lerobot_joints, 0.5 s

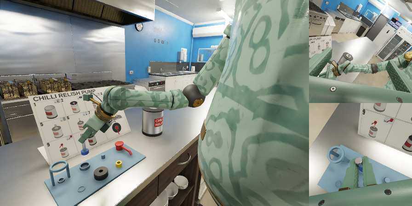R joints 26 13 -38 83 30 -69 -139, 549 -110 136, 61 17 -77, 26 -97 0, 10. L joints 57 43 -35 89 -67 82 -62, 478 140 557, -2 -100 -7, -94 0 34, 110. Torso joints 583. Base. Camera 165 282 422, 27 -92 -28, -96 -29 3
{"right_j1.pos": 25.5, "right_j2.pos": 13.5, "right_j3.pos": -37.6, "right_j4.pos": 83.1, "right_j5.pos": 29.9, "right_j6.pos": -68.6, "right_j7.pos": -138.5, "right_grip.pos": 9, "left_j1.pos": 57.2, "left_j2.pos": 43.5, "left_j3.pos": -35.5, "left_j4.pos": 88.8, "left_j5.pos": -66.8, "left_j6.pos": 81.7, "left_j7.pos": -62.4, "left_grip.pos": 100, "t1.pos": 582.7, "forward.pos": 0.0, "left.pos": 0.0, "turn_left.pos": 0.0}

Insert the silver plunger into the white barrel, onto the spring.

{"right_j1.pos": 18.8, "right_j2.pos": 18.9, "right_j3.pos": -26.6, "right_j4.pos": 106.2, "right_j5.pos": 36.4, "right_j6.pos": -92.1, "right_j7.pos": -126.3, "right_grip.pos": 0, "left_j1.pos": 57.2, "left_j2.pos": 43.5, "left_j3.pos": -35.5, "left_j4.pos": 88.8, "left_j5.pos": -66.8, "left_j6.pos": 81.7, "left_j7.pos": -62.4, "left_grip.pos": 100, "t1.pos": 582.6, "forward.pos": 0.0, "left.pos": 0.1, "turn_left.pos": 0.0}
